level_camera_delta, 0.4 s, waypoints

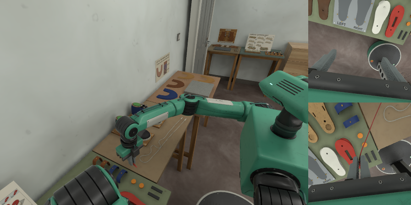R -113 615 455, 0 100 -1, 70 1 71, 5. L -102 450 117, 0 100 0, 41 0 91, 110. Base. Camera 817, -1 54 84, 100 2 0

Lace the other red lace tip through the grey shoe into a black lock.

R485494569508457502495 L500500501500500500500 B500500500
